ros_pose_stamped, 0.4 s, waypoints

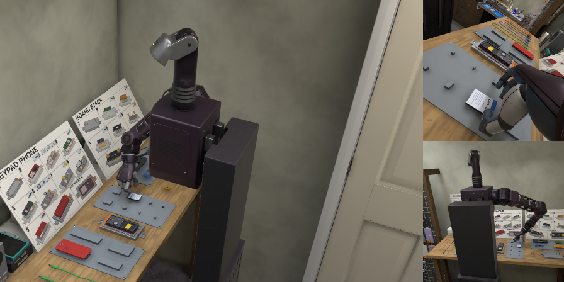R 329 -241 892, -21 -1 -98, -6 100 1, 27, tips 13 12 90, 13 67 91, 5 37 62, -8 34 56, -18 33 50. Base. Camera -373 1086 2077, 25 -81 -53, -93 -34 9
pose: {position: {x: 0.3290, y: -0.2410, z: 0.8918}, orientation: {x: 0.031, y: -0.994, z: 0.000, w: 0.108}}
gripper: {position: 0.0267}
thumb: {thumb_x: 0.0132, thumb_y: 0.0123, thumb_z: 0.0904}
index: {index_x: 0.0131, index_y: 0.0665, index_z: 0.0912}
middle: {middle_x: 0.0053, middle_y: 0.0367, middle_z: 0.0622}
ring: {ring_x: -0.0081, ring_y: 0.0338, ring_z: 0.0558}
little: {little_x: -0.0180, little_y: 0.0327, little_z: 0.0504}
base: {forward: 0.0000, left: 0.0000, turn_left: 0.000}

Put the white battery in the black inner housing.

pose: {position: {x: 0.3201, y: -0.2416, z: 0.8749}, orientation: {x: 0.030, y: -0.994, z: 0.002, w: 0.107}}
gripper: {position: 0.0269}
thumb: {thumb_x: 0.0130, thumb_y: 0.0120, thumb_z: 0.0901}
index: {index_x: 0.0131, index_y: 0.0667, index_z: 0.0912}
middle: {middle_x: 0.0053, middle_y: 0.0367, middle_z: 0.0623}
ring: {ring_x: -0.0081, ring_y: 0.0338, ring_z: 0.0559}
little: {little_x: -0.0178, little_y: 0.0327, little_z: 0.0505}
